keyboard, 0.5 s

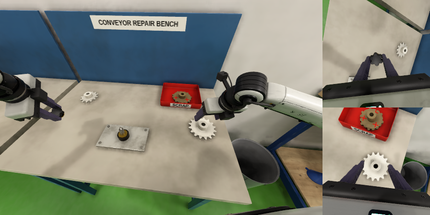R 205 404 341, -4 91 41, 100 0 9, 84. L -424 350 320, -17 91 39, -28 -42 86, 40. Base. Head -9 45. Camera 496, 0 71 71, 100 0 0

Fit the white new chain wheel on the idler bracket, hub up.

R> f38 w3 L> x10
